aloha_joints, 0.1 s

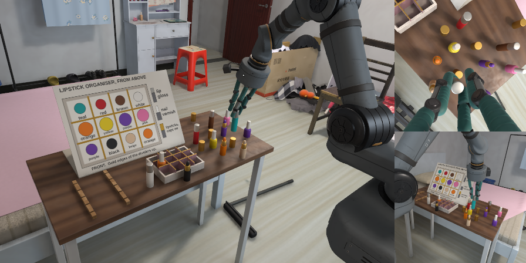R joints -4 17 28 102 1 39 52, 666 -60 932, 31 4 -95, 94 12 31, 24. Torso joints 718. Base. Camera -10 655 1375, 68 -55 -48, -60 -80 6
[-0.075, 0.302, 0.482, 1.775, 0.014, 0.687, 0.901, 0.19, 0.718, 0.000, 0.000, 0.000]

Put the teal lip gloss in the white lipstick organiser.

[-0.176, 0.300, 0.495, 1.729, -0.061, 0.710, 1.071, 0.13, 0.718, 0.000, 0.000, 0.000]
